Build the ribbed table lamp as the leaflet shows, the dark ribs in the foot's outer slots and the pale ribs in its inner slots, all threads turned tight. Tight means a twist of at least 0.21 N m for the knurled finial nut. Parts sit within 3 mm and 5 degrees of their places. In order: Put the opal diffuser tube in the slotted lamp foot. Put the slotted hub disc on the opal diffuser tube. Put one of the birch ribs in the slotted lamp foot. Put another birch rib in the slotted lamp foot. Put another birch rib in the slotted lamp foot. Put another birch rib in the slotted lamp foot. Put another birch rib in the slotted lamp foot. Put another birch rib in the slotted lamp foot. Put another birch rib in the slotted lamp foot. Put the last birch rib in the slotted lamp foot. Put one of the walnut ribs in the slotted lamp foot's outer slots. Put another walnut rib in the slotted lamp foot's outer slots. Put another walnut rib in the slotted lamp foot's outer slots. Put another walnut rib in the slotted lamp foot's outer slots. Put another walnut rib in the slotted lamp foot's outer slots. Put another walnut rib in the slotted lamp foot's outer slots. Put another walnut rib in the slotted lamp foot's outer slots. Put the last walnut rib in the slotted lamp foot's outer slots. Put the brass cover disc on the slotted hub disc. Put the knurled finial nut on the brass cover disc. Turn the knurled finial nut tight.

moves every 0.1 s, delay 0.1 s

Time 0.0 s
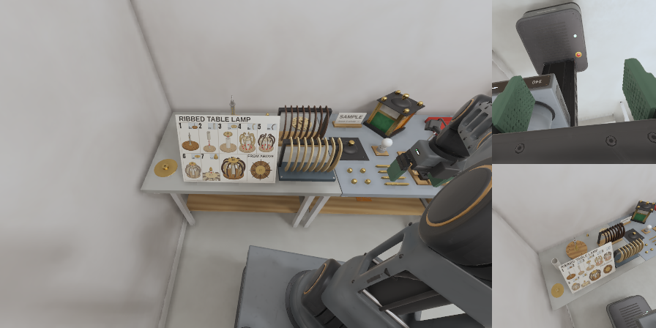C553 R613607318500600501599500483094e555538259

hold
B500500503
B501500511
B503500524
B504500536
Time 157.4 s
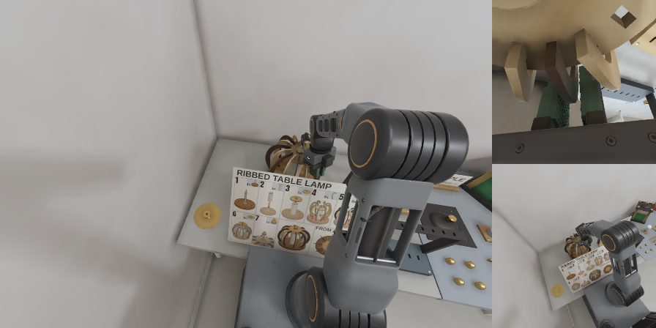C553 R567645348512597477589500545015e552548291

R500492500
R500484500
R500475500
R501469500
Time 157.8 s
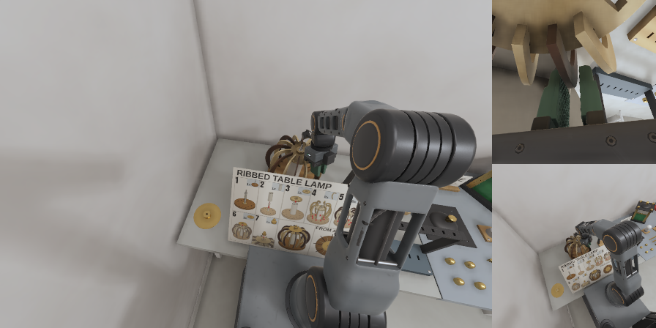C553 R567638348512597477589500545015e552546288

R507467499500501500500
R516467497500503500500
R532472494500507500500
R547478491500511500500
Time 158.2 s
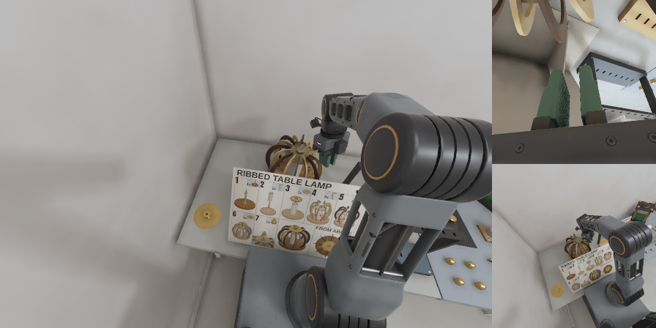C553 R572626347511597477591500542015e552544283

R556487489500513500500
R560492489500514500500
R561496489499515499500
R561499489499514499500
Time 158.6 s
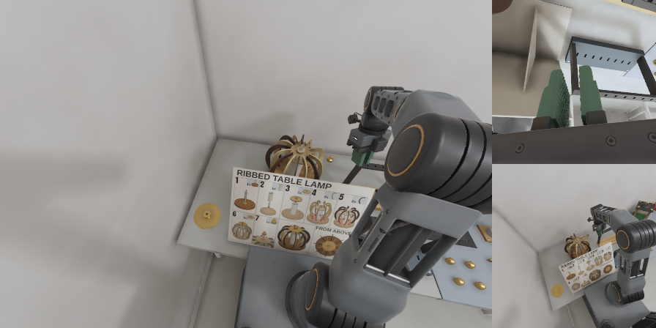C553 R597620342506597475597500523015e560544281

R562501489500514500500
R562502489500514500500
R562504489500514499500
R560507490500514499500
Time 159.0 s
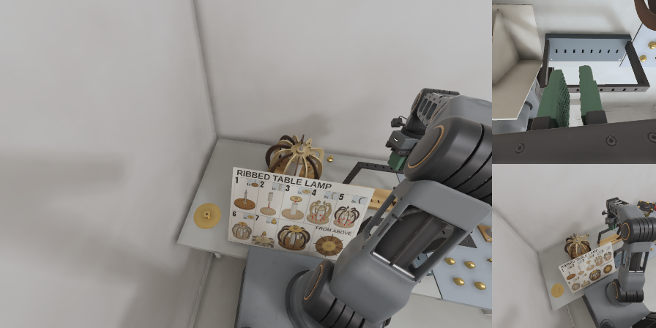C553 R627620337499597474600500498015e576551286

R559513490500512499500
R555520490500510499500
R542528492500507500500
R526534495500504500500
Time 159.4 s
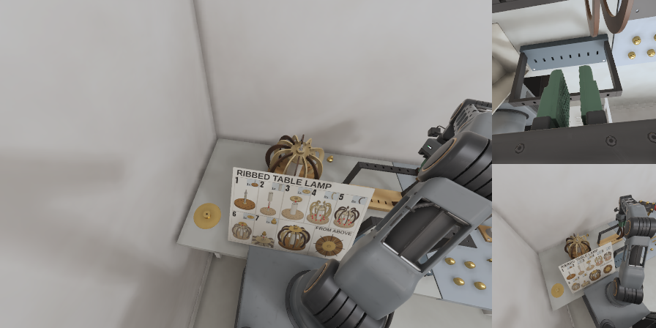C553 R648626333496597475599500484015e587560289

R512536499500502499500
R503534501
R500526501
R500517500
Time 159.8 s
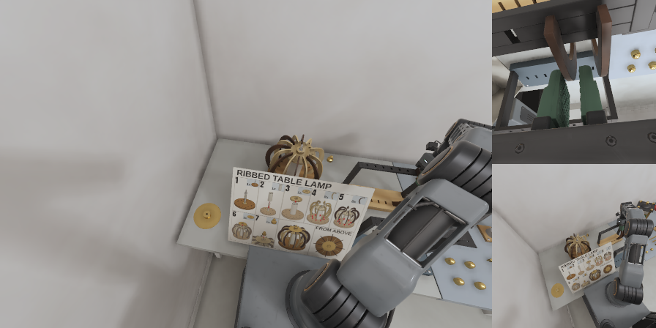C553 R653641332495597475598500481015e594567292

R500509500
hold
hold
hold
R500499500500500500485
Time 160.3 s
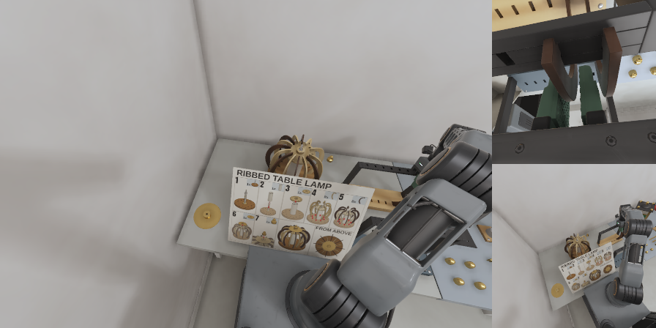C553 R653644332496597475598500481015e595569292

hold
R500500500
hold
hold
hold
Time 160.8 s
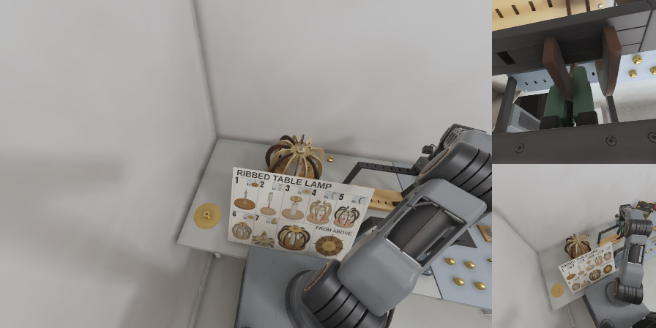C553 R653644332496597475598500481005e595569292

R500497500
R500493500
R500486500
R500479500
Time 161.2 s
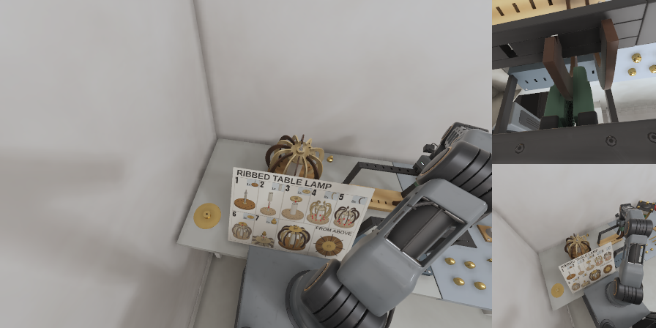C553 R653641332496597475598500481005e594568292

R497473501500497500500
R492468503500493500500
R480466506500486500500
R466466510500476500500
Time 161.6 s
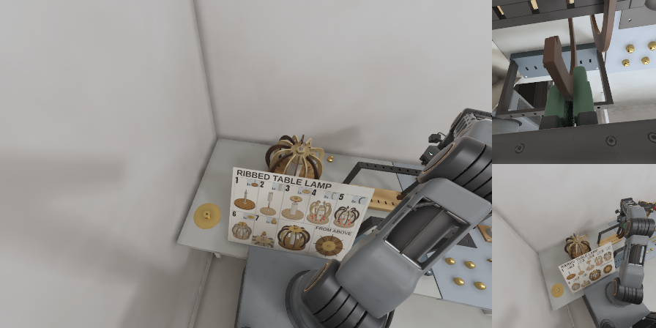C553 R651630333498597475599499489005e591564290

R453470514499468500500
R446479516499463500500
R443486516500461501500
R442491516500462501500
